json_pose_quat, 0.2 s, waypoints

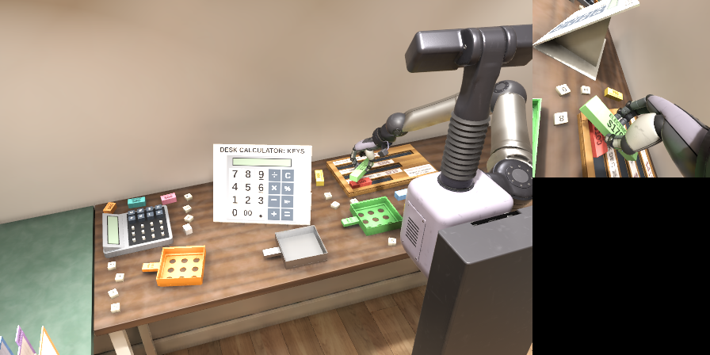R 553 -68 101, -1 0 -100, 80 60 -1, 22, tips 12 21 104, 20 55 105, 5 56 105, -8 36 47. Base. Camera -584 558 995, 78 -21 -59, -29 -95 -5
{"arm": {"position": [0.553, -0.068, 0.101], "rotation": [0.004, -0.449, -0.893, 0.002], "gripper": 0.022, "thumb": [0.012, 0.021, 0.104], "index": [0.020, 0.055, 0.105], "middle": [0.005, 0.056, 0.105], "ring": [-0.008, 0.036, 0.047]}, "base": [0.000, 0.000, 0.000]}

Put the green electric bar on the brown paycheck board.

{"arm": {"position": [0.596, -0.090, 0.098], "rotation": [0.001, -0.628, -0.778, 0.000], "gripper": 0.007, "thumb": [0.014, 0.033, 0.102], "index": [0.019, 0.049, 0.104], "middle": [0.005, 0.051, 0.103]}}
